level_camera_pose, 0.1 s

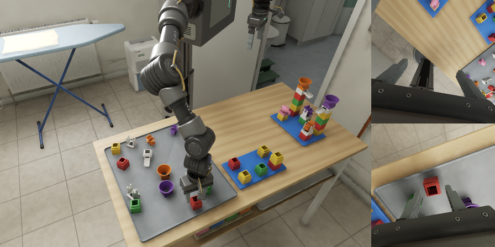R 43 883 553, 0 100 0, -93 0 -37, 54. L 315 542 1139, 0 100 0, -53 0 -85, 110. Base. Camera 953, 0 68 74, 100 -1 0
R511721388500600500407500463054 L579635535500600500447500415110 B500500500

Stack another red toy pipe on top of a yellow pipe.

R511724388500600500407500463054
